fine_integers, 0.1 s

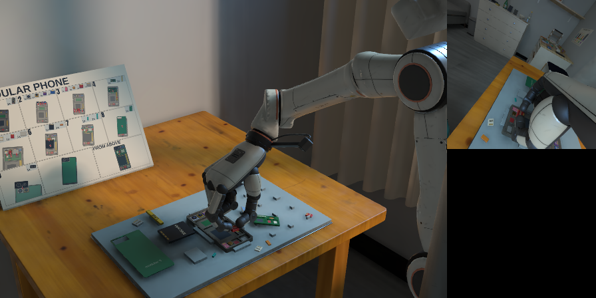R 434 256 795, -17 9 -98, -17 98 12, 2, tips 25 50 155, 25 84 157, 9 64 89, -15 61 79, -31 60 72. Camera -494 671 1511, 82 -35 -45, -39 -92 0
43381,25551,79467,2726,-29653,-1539,227,2471,5022,15496,2538,8351,15666,933,6406,8858,-1476,6140,7945,-3145,5989,7205

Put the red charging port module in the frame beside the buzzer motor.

43096,25403,79049,2692,-29464,-1513,0,2547,5588,15261,2621,7875,15451,936,6409,8848,-1510,6187,7909,-3082,5981,7204
